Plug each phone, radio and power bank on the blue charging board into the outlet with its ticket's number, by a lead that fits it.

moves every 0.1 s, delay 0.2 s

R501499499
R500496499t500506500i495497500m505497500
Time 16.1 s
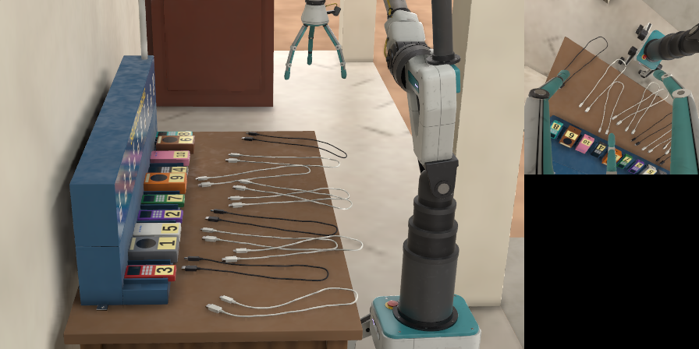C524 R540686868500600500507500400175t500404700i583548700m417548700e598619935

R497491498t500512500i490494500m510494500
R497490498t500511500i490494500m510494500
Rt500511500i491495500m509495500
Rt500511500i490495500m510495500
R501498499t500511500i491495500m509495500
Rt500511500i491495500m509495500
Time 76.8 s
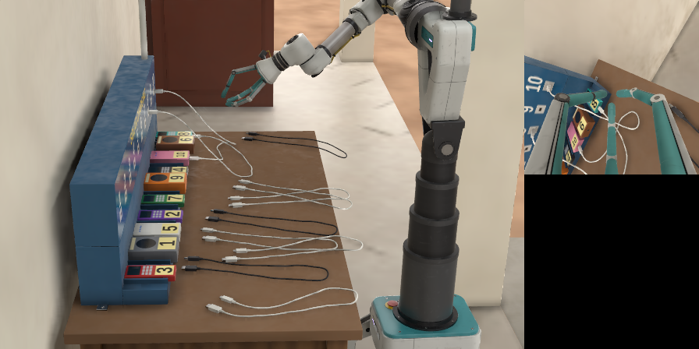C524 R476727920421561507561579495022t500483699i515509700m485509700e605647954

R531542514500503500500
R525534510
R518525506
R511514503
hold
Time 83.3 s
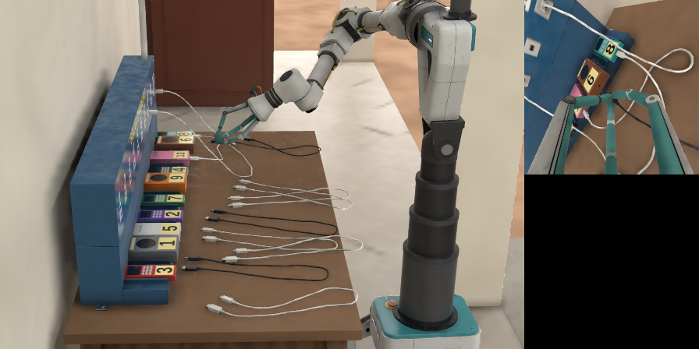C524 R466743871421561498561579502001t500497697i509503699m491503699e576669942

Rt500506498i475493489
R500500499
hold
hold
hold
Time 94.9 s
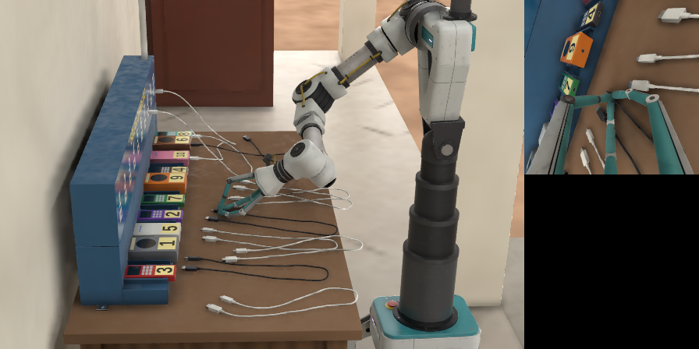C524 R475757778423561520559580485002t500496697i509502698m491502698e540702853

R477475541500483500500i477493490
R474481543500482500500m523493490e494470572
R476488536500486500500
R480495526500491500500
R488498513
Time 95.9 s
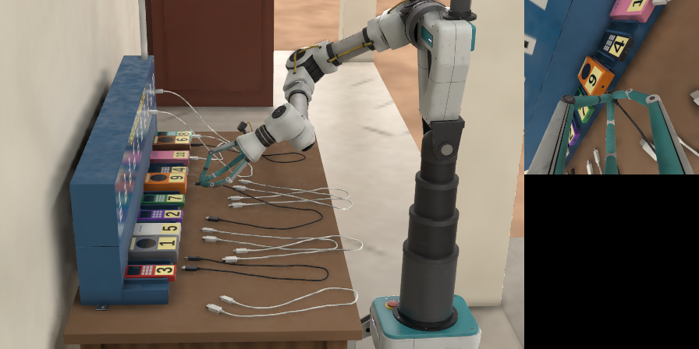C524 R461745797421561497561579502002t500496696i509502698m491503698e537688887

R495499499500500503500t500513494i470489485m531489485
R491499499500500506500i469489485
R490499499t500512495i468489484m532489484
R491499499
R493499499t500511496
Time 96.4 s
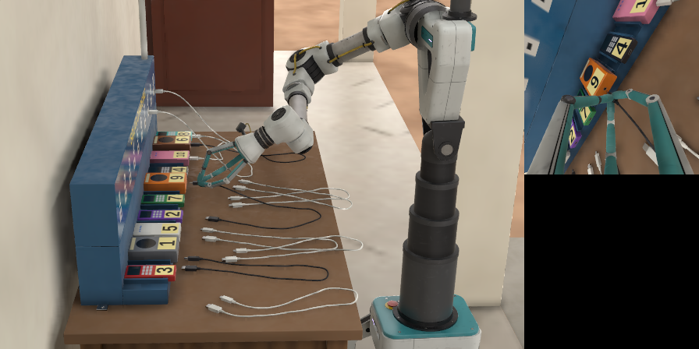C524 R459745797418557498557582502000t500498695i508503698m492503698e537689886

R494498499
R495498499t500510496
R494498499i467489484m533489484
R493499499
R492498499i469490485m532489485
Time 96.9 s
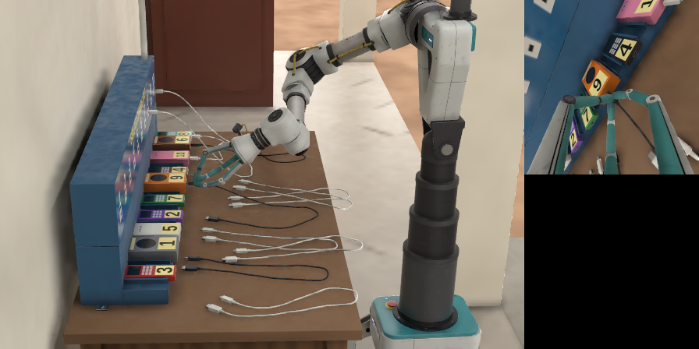C524 R456744797418557498557582502000t500498695i508503698m492503698e536689886

R491498499
R491498499t500508497
R492499500i468488484
R495499500m532489484
R497500500t500507498
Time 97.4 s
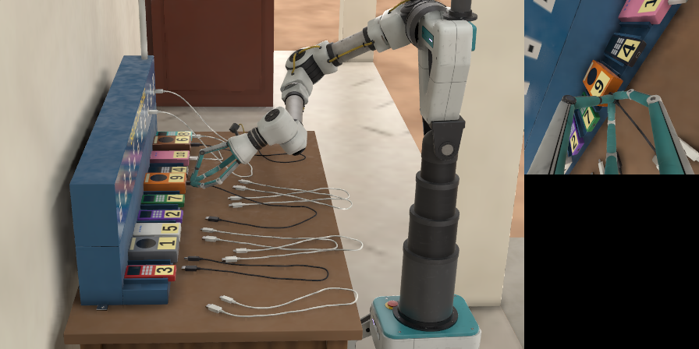C524 R454744797418557497557582502000t500500695i509505698m492504698e536688885

R499500500i468489484
R500501500
hold
R499500500t500507497
Ri467489484
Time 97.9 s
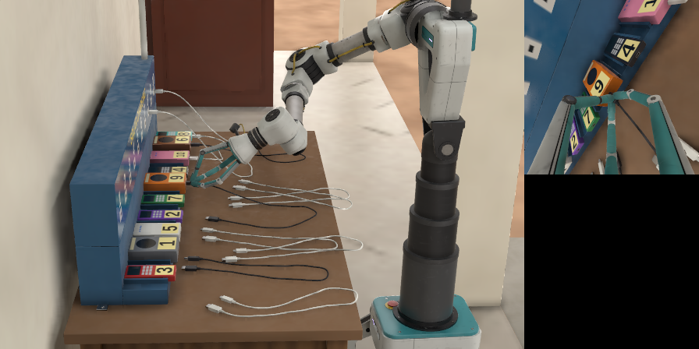C524 R454744797418557497557582502000t500499696i508504698m492504698e536689885

hold
R501499499m533490484
Rt500506498
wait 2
R501499499
hold
Rt500506498i467490484
hold
Rt500505498i470488485m530488484
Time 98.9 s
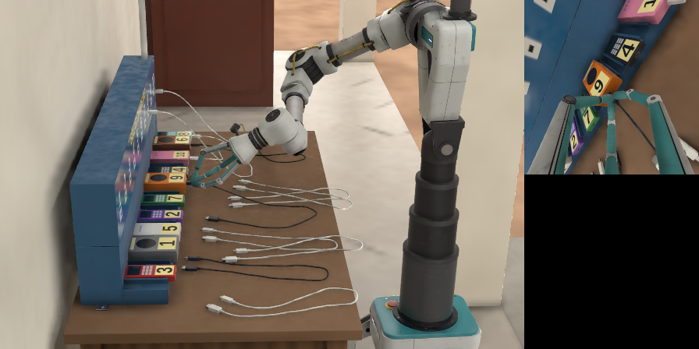C524 R454744797418557498557582501001t500498696i509504698m492504698e536689885

Rt500503499i484495494m516495494
Rt500501500i500501500m500501500
Rt500499500i501501500m499501500
Rt500499500i501501500m499501500
Rt500498500i501501500m499501500
Rt500497500i502502500m498502500
Rt500490501i504503500m496503500
Rt500490503i503503501m497502501
Rt500492503
Rm499501501
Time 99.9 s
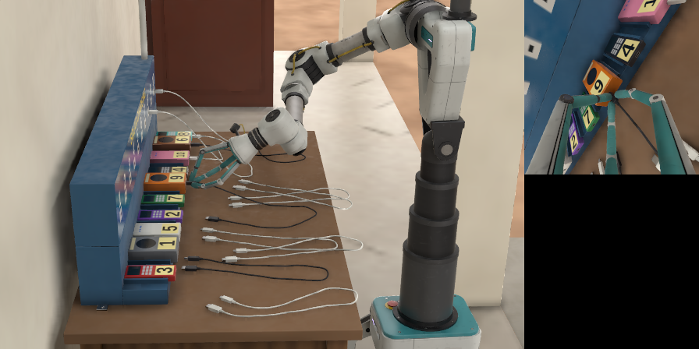C524 R454744797418557497557582502012t500492697i513507699m487507698e536689885

R503492499t500498500
R505483498
R514479490500501500500t500499500
R525484477500503500500t500499500m499500500
R534491461500506499500t500497500i503501500m497502500
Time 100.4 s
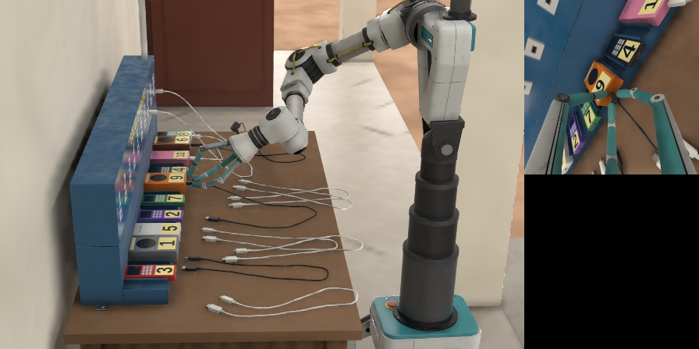C524 R455742797418556497556583501021t500483699i515509699m485508700e536688885

R535496450501509498500t500497500
R535501444501511498500
R535507443500511498500
R536514449500511498500
R534519458500510498500
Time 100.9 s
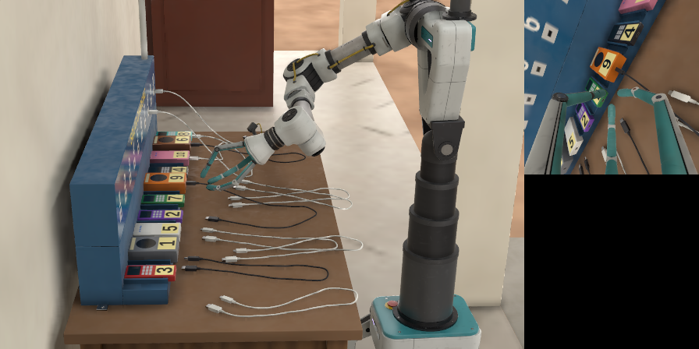C524 R467738781419558505558581496028t500480699i518510700m483510700e534692867

R530521470500508498500
R524520480500505499500
R516514489
R508507494500501500500
R503502498
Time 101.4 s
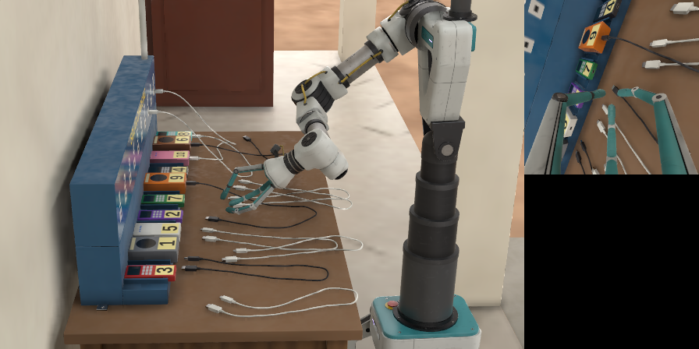C524 R481747764422560516559580488028t500480699i518510700m482510700e540700843

hold
hold
R500499500
R494500501500501500500
R487502503
R479504505500502500500
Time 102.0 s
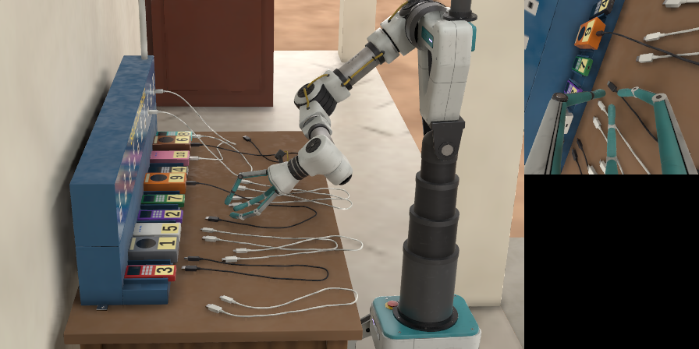C524 R483749763422560517559580487028t500480699i518510700m482510700e541701841

R475507507500503500500
R478511507
R483514505
R491514502
R497511501e499499499
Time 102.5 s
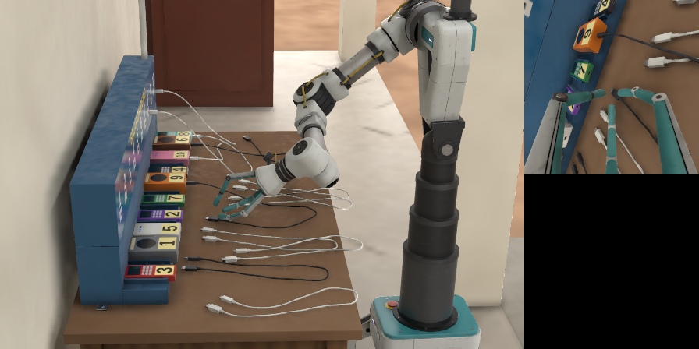C524 R474752766423561520559580485028t500480699i518510700m482510700e541700841

R500507499e500499499
R501503499
R501502499
hold
Ri500502500
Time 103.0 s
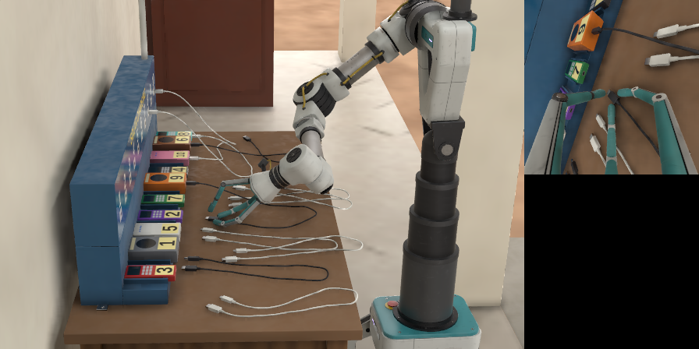C524 R472756767423560520559580485027t500480699i518509699m483509699e541700841

Rt500502500i497501500m502500500
Ri497500499m503500499
Rt500506498i491497497m509496497
Rt500511496i486493495m514493495
Rt500512496i485492495m515492495
hold
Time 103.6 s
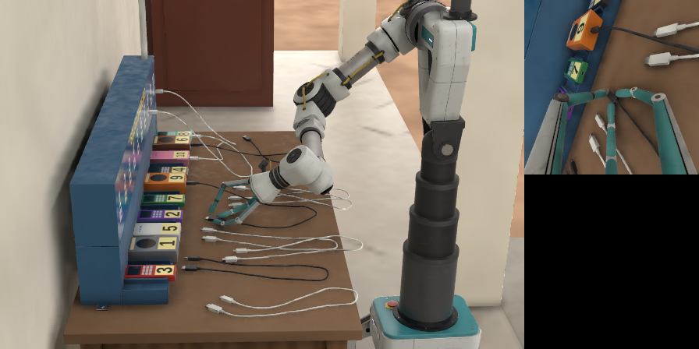C524 R472757767423561519559580485019t500483699i514507698m487507698e541700841

Rt500499501i491499498m509499498
R501500499t500501500i487497496m513498496
R501502499m514497496
hold
hold
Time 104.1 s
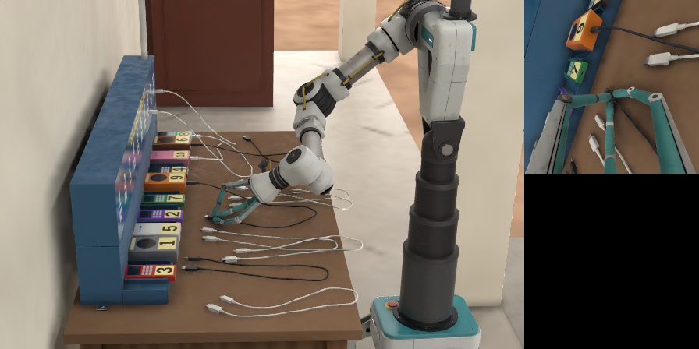C524 R472757767423561519559580485008t500493696i512503697m488502697e541700841

Rm513497495
R501499500
hold
hold
Rm513498496
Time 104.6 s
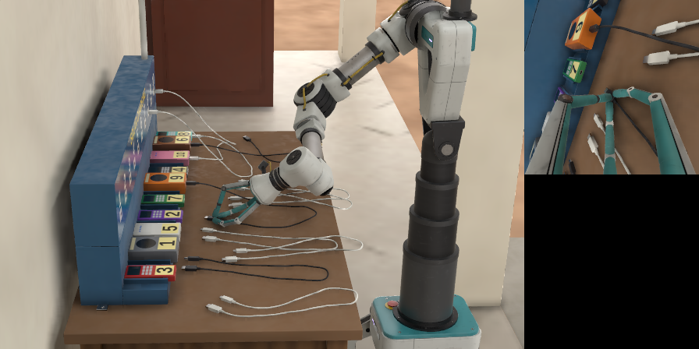C524 R472758767423561519559580485007t500494695i512502697m489501697e541701841

R501497499t500502499i485496495m515497495
R501489500t500503499i483495494m516497494
R501477502
R502464507m517496494
R503453513
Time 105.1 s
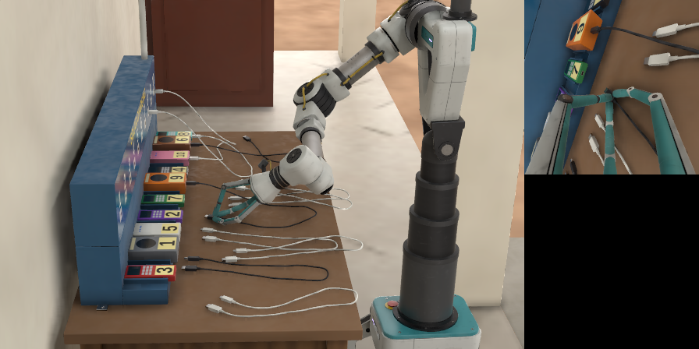C524 R472756767423561519559580485007t500495695i512502697m489501697e541701842

R503446522500498500500
R503443530500497500500
R499449541501496500500i483496494
R495457550501496500500m517497494
R489468557501495500500
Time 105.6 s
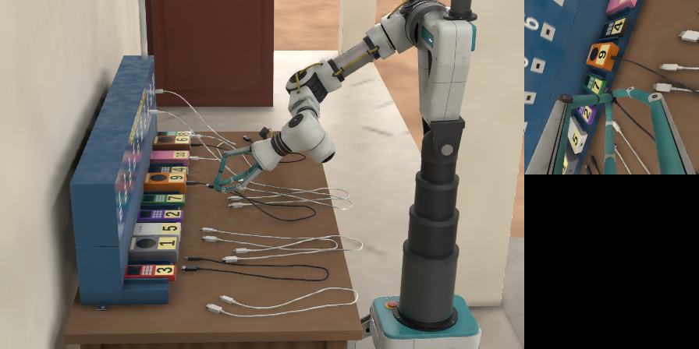C524 R473735775423561517559579486006t500495695i512502697m489501697e536695852

R485475561500495500500e498481569
R484481563500496501500
R483482563500496501500
R483482563501496500500
R483482563501495500500
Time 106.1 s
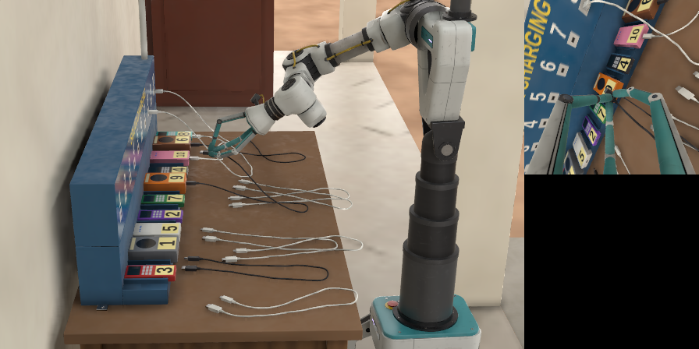C524 R467722802421561511560579491006t500495695i512502697m489501697e534687880

R483482563500495500500i482496494
R484483563500495500500
R483482564500495500500
R483482563500495500500
R482482563500495500500
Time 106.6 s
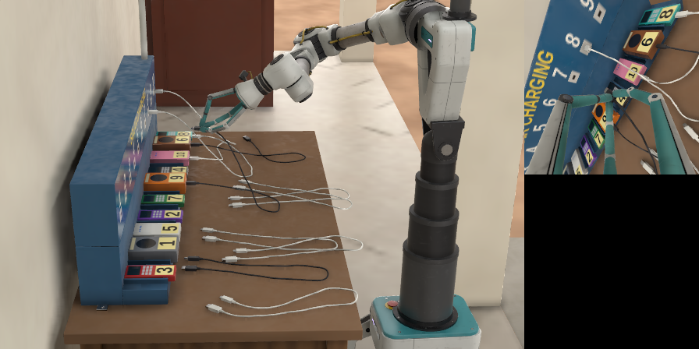C524 R459715830421561505561579496006t500495695i512502697m489501697e543678909

R479483561500495501500m518497493
R470487557500495501500
R461491550500496500500
R455496538500497500500e505486508
R454499527
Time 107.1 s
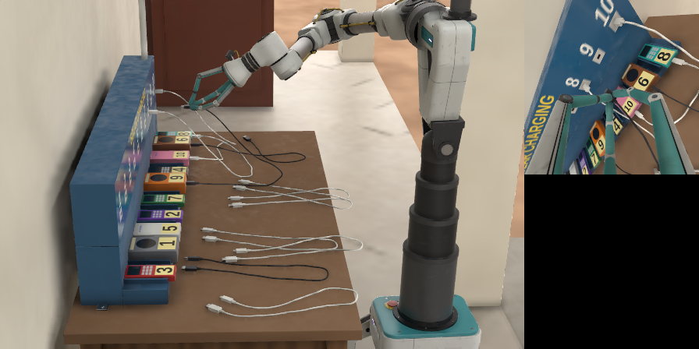C524 R449709857420560499560580500006t500495695i512502697m489501697e558667931

R460501517
R470501510
R483500506m518498494
hold
Ri482497493
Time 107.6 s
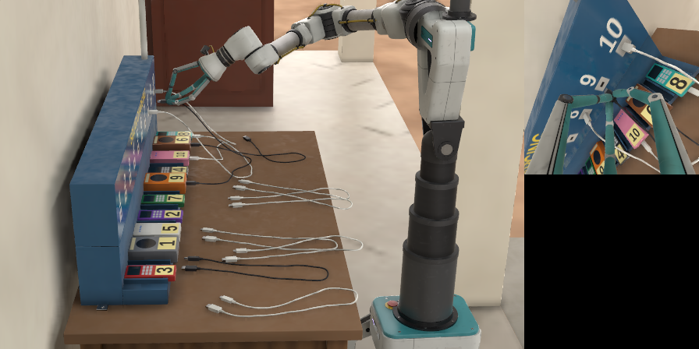C524 R431709868421561498561579502006t500495695i512502697m489501697e557664931

hold
Rt500501499
R501499498
R498499498
R495499498
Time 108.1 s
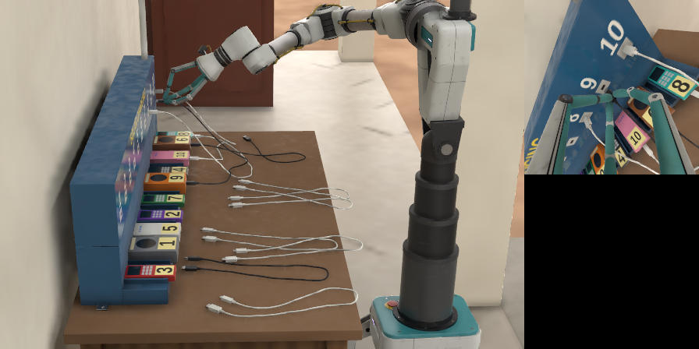C524 R430709868420561498561580502006t500495695i512502697m489502697e556664930

R493498498t500501500
R493498498
R494498499i481497494
R495498498
R495497499
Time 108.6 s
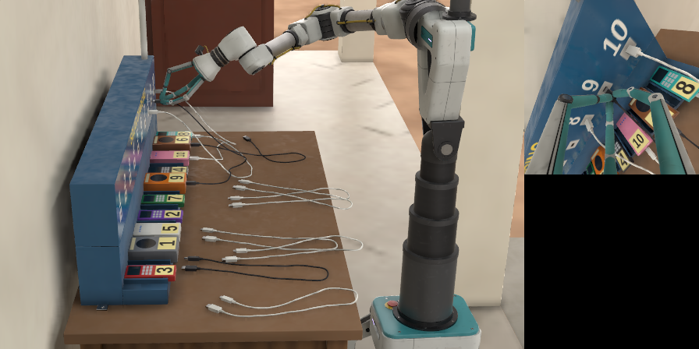C524 R427709868421561498561580502006t500495695i512502697m489502697e555664929

R495497499i481496493
hold
Ri482494493
Rm519496493
hold
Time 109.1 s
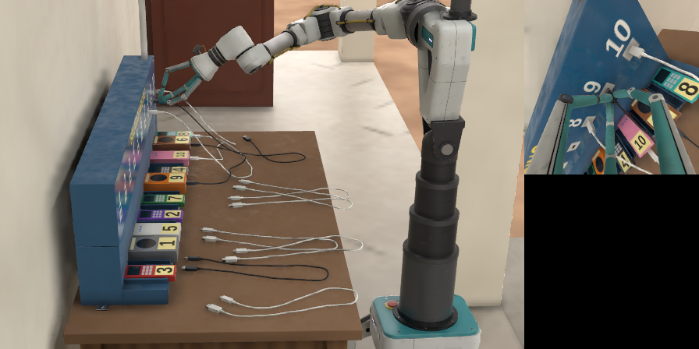C524 R426709868421561498561579502006t500496695i512504697m489503697e554664928

hold
Rt500503499i478492491m522494491
R497498499500500500500i477491491m523494491
R495496500501500497500i477491490m524494490
R494495500501500495500
R496498499500500502500
R498503499500500509500i476492491
R497502500500500504500
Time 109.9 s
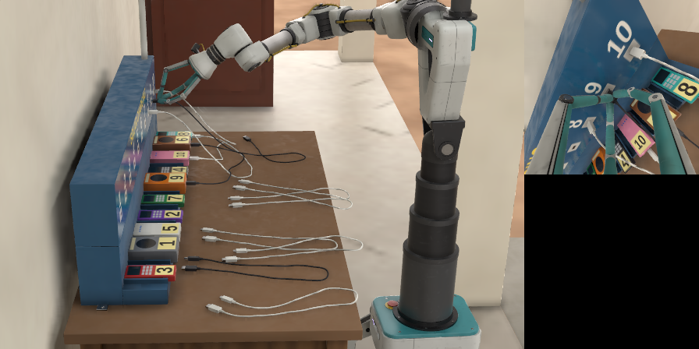C524 R425708868423563498563578502005t500497694i512503697m489503697e552663927

R495498500500500495500i476493491
R494497499500500498500
R496501498500500506500m524493491
R496502499500500502500t500501500
R494497499500500495500
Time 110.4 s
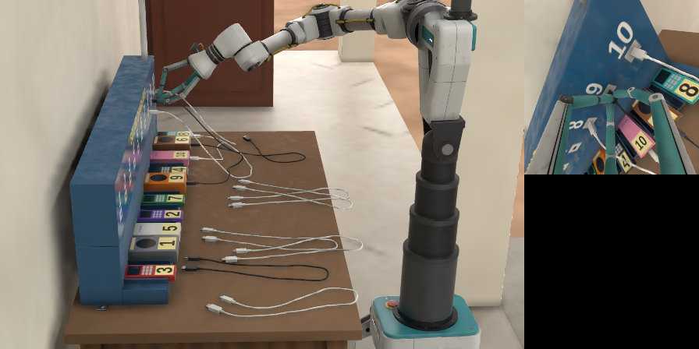C524 R425708868422562498562578502005t500497694i512503697m489503697e552663927

R494497499500500498500
R498501498500500507500i476493490
R498502499500500507500m524492490e505505503
R497499499500500500500
R498497499
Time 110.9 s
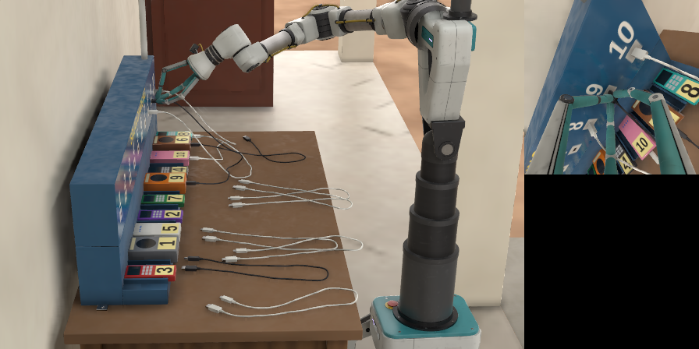C524 R424708868420560498560580502005t500497694i512503697m489503697e553664927

R501499498i475492490
hold
Ri475493490
hold
hold
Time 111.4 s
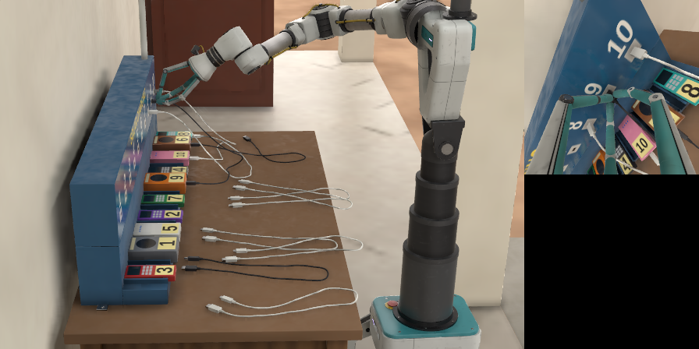C524 R424709868420560498560580501005t500496695i512503697m489503697e553663927

R501498499m523493491
hold
Ri475494490
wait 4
Ri474494490
Ri482495494m517496494
Rt500501500i495499499m505499499
Rt500499500i501500500m499500500
R501499499t500498500i501501500m499500500
Rt500497500i501501500m499501500
Rt500497500i501501499m498501499
Ri501501499
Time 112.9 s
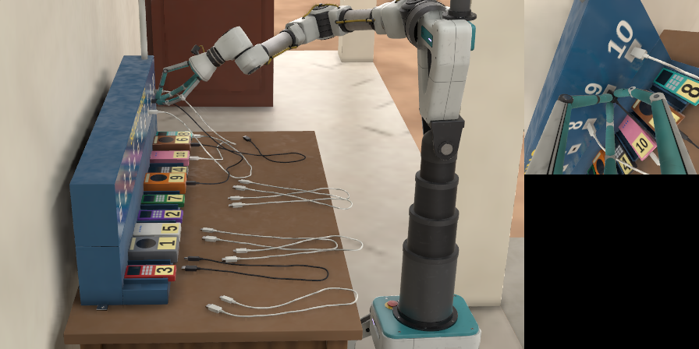C524 R424709868420560498560580502010t500495695i514504697m487503697e553663927

Rt500499500i501501500m499501500
R504497499t500496501i501502501m499502501
R512492499t500492503i501503502m498503502
R522486500t500491504i501503502m498504502
R537483500t500493503i501503502
R549484499i500502501
R556490491500500499500t500503500i494498499m505498499
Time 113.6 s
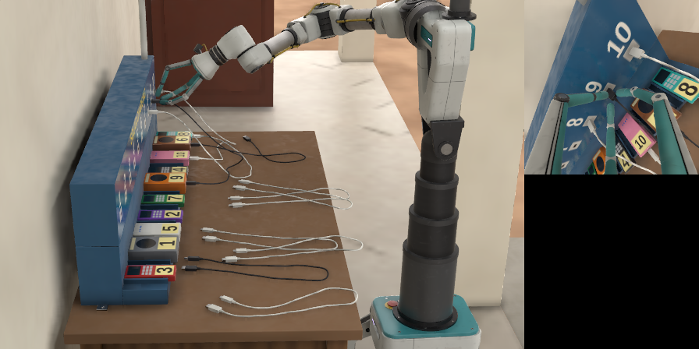C524 R427707868420560498560580502022t500484698i517508699m484507699e555662929

R556497479t500499500i499500499m500501500
R546505461500501499500t500504499i494497498m505498499
R535510448500502500500t500499501i502501501m498501501
R526513438500503500500t500499501
R522514436501503500500e465520462
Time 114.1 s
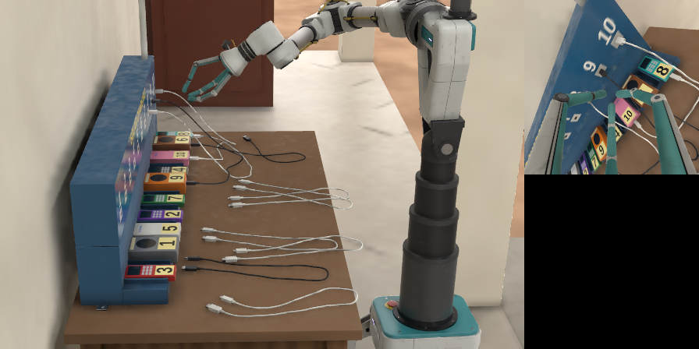C524 R450704862420560498560580501020t500483699i514508698m486508699e562662935

R522514435501504500500
R521514436500504500500
R521514436500504500500
R521514437500504500500
R522514436500504500500
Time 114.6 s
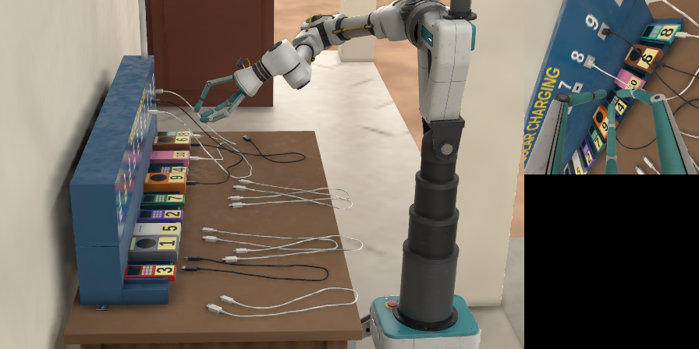C524 R460711835420560502560580498023t500482700i516509700m484509699e547671918

R521514436500504500500
R521514436500504500500
R521514437500504500500
R521513436500504500500
R522514436500504500500e492513433
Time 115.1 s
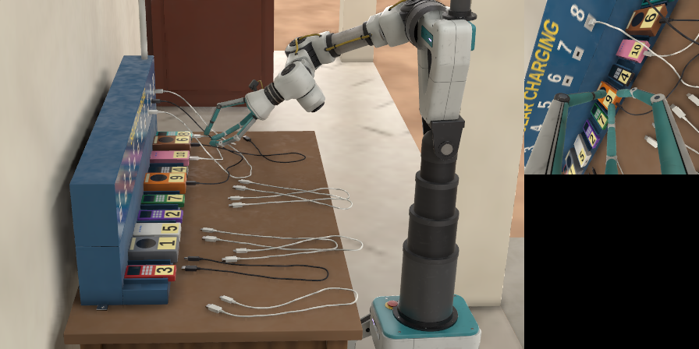C524 R468718807421561507560580495023t500482700i516509700m484509699e535682891

R522514436500504500500
R521515437500504500500
R520518438500504500500
R517522439500503500500
R512530443500503500500
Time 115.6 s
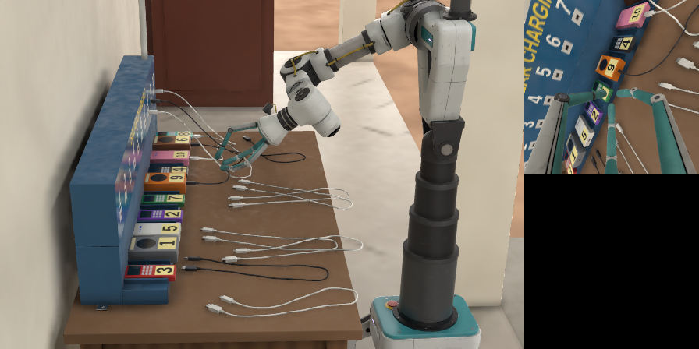C524 R477724779421561512560579491023t500482700i516509700m484509699e532688860

R507538448500503500500
R502541457500503500500
R500540465
R499533474
R499525481
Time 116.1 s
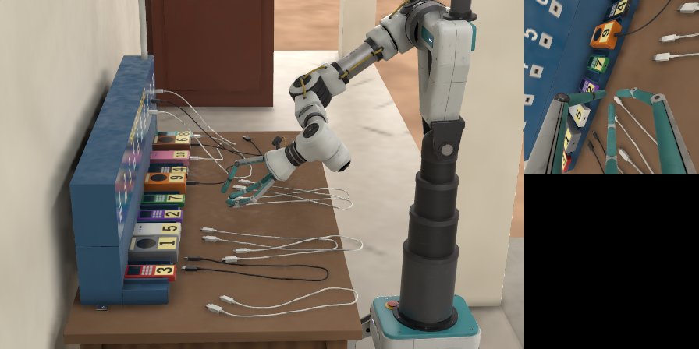C524 R481739755422561517559580488023t500482700i516509700m484509699e538694833

R500513489
R500505495
hold
hold
hold
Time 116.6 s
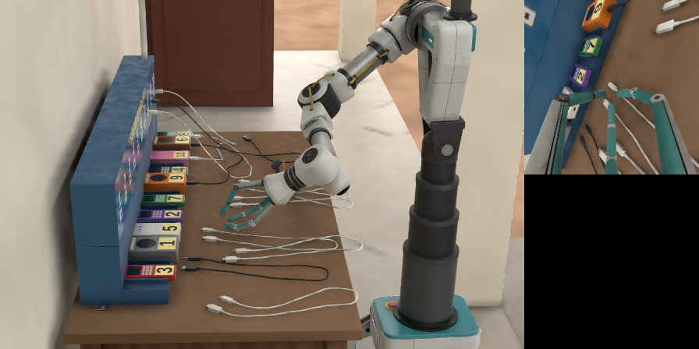C524 R480749747422561518559580487023t500482700i516509700m484509699e543696824

hold
hold
R501499501
hold
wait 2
R494501502500500499500
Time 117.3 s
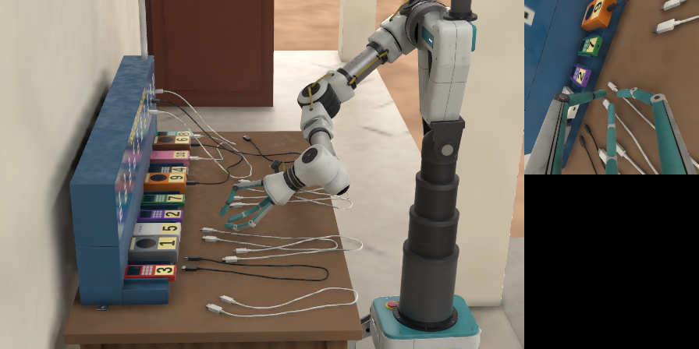C524 R480749747422561517559579487023t500482700i516509700m484509699e543696825

R486502505499500498500
R477504508499500497500
R474505509499500496500
R476509508
R482513506
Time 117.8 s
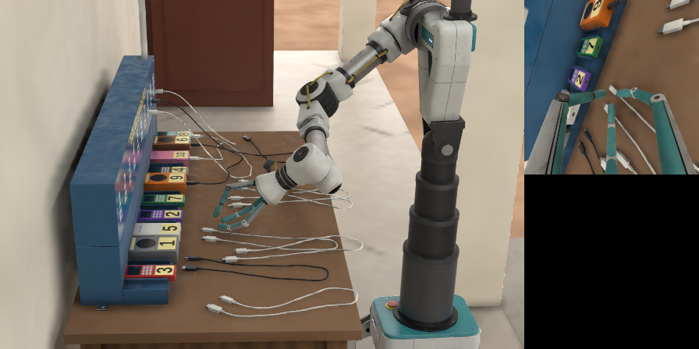C524 R475751749424563517561578487023t500482700i516509700m484509699e542695826

R490514503
R496512501
R500507500
R501504499
hold
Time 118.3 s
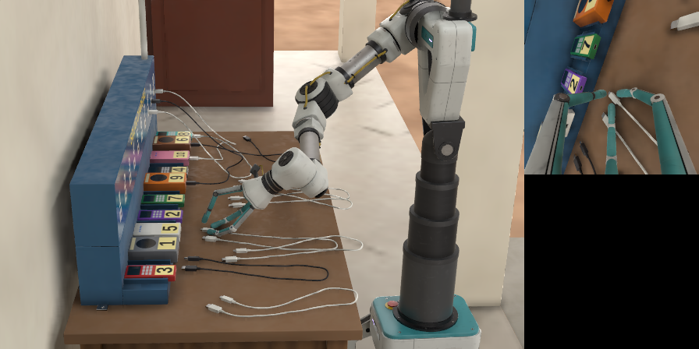C524 R468756751425564517563576486023t500482700i516509700m484509699e542695827

Ri500502500
Rm499503501
Rt500502500i498501500m501501500
Rt500506498i493498498m506498498
Rt500510497i487494496m512494496
R501500500t500513495i483492494m516492494
Rm514493495
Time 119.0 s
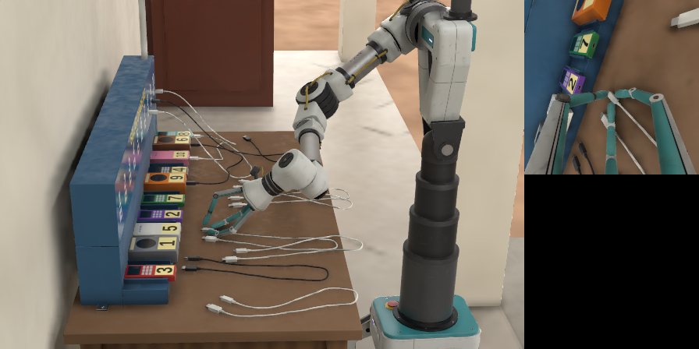C524 R468757751425565516563576486014t500487698i512506698m488506698e542696827

Rt500493503i502505502m498505502
R501500500t500492504i499503501m501504501
R501501500t500499501i492499498m508499498
R501502500t500510496i485493494m515493494
Rt500511496i484493494m516493494
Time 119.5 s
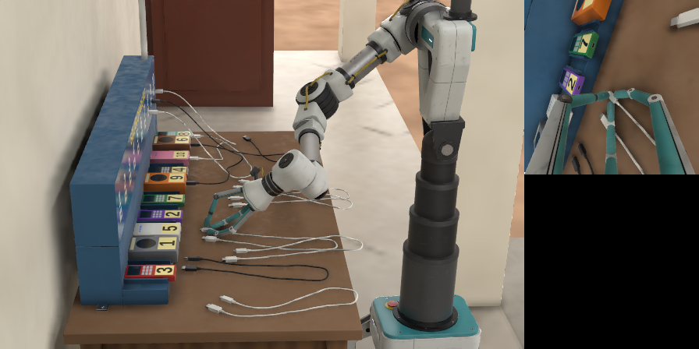C524 R468757751425564516563576486012t500488699i511505699m488505699e542696827

Rt500506498
Rt500503499i484495494
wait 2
R500490502500499500500t500506497i480493492m519494492
R499480507500497500500m520493492
R496473521500492500500t500506498i479493492m521493492
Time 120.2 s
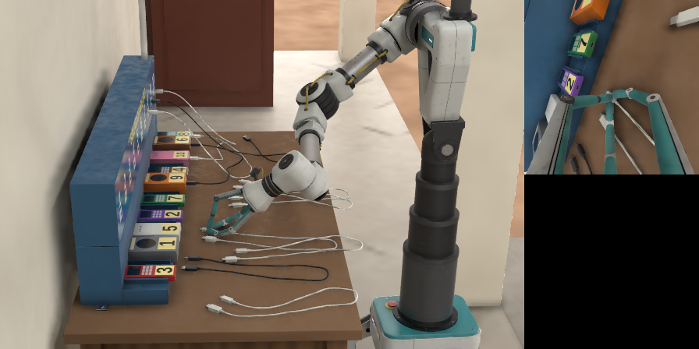C524 R469758751425564516563576486003t500496696i510502698m490502698e542696827

R492473536500487500500i479493491e475488562
R488478547500485500500
R486484550500485500500
R486492542500489500500
R487496530500493500500
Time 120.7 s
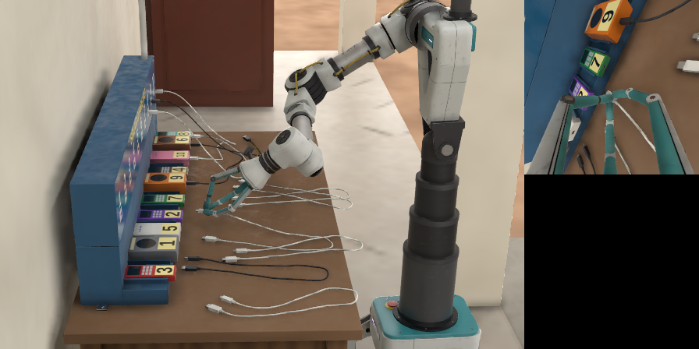C524 R465748763424565504564576496002t500497695i510502698m490502698e535692846

R492499515m521494491
Ri478493491
hold
Ri478494491
R501499500m522494491
